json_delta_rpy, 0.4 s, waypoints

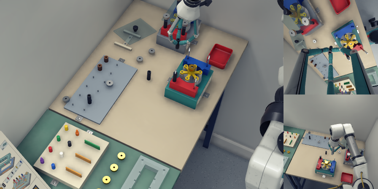R 518 -332 181, 12 1 -99, -54 84 -5, 9, tips 0 -13 198, 8 5 198, -9 5 198. Base. Camera 48 793 1439, 29 -53 -80, -85 -52 4

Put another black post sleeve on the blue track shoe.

{"arm": {"position": {"x": -38.3, "y": -28.9, "z": 13.2}, "rotation": {"roll": -0.6, "pitch": 1.4, "yaw": 0.2}, "grip": 0.00, "thumb": {"thumb_x": 0.0, "thumb_y": 13.0, "thumb_z": -4.6}, "index": {"index_x": -11.0, "index_y": -11.0, "index_z": -5.0}, "middle": {"middle_x": 12.5, "middle_y": -11.2, "middle_z": -6.0}}, "base": {"forward": -0.1, "left": 0.1, "turn_left": 0.0}}
